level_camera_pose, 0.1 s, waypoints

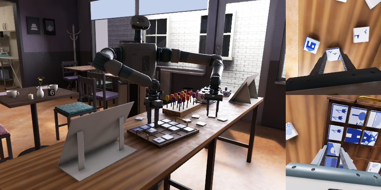R 69 507 1344, 0 100 0, 65 0 -76, 51. L 526 519 1582, 0 100 0, -93 0 37, 51. Base. Camera 1276, 0 23 97, 100 -1 0
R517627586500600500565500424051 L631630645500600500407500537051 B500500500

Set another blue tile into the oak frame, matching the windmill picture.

R517627586500600500565500424042 L632630645500600500408500538042
